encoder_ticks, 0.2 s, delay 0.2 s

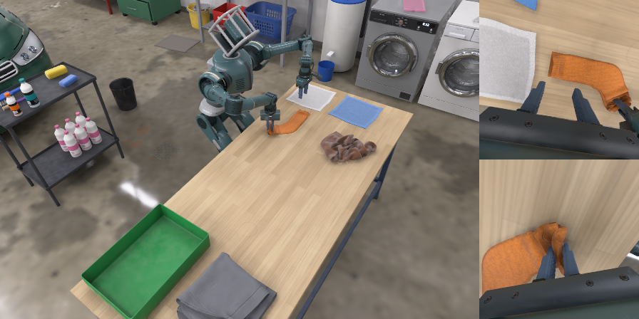R joints 106 30 -115 120 -86 69 -36, 358 -92 19, 1 0 -100, -84 -54 -1, 14. L joints 104 40 -91 104 103 -95 64, 436 147 150, 0 0 -100, -2 -100 0, 50. Torso joints 288. Base. Camera 1217 -1493 1350, -45 57 -69, 81 58 -4
3255,2394,743,3417,1068,2834,1636,14,3236,2497,1014,3235,3218,968,2782,50,288,0,0,2048

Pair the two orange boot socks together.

3250,2384,746,3393,1096,2849,1614,9,3237,2497,1014,3235,3218,967,2782,50,288,0,0,2048
